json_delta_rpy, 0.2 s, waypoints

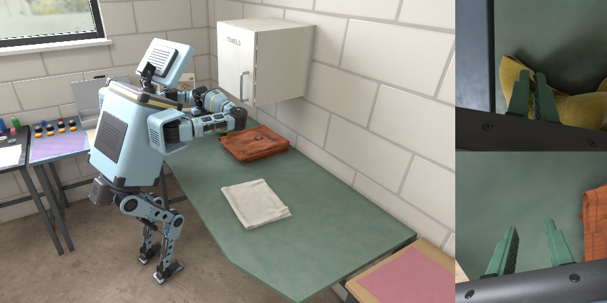R 397 -82 159, 1 0 -100, 95 -31 0, 33. L 694 100 33, 25 31 -92, -42 -82 -39, 7. Base. Camera -628 -1294 950, 61 60 -52, 69 -72 -1

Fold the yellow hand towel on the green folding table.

{"left": {"position": {"x": 0.0, "y": -0.1, "z": 0.5}, "grip": 0.08}, "base": {"forward": -0.1, "left": 0.0, "turn_left": 0.0}}
